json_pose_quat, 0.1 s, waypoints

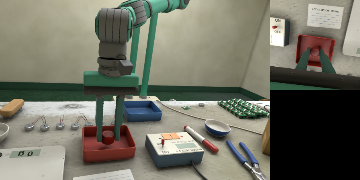R 711 -451 790, 8 0 -100, 0 -100 0, 34. Camera 1133 -528 1074, -90 29 -33, 27 96 11
{"arm": {"position": [0.711, -0.451, 0.790], "rotation": [0.002, -0.999, 0.002, -0.041], "gripper": 0.034}}

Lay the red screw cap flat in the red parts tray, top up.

{"arm": {"position": [0.711, -0.451, 0.777], "rotation": [0.000, -0.999, -0.002, -0.042], "gripper": 0.029}}
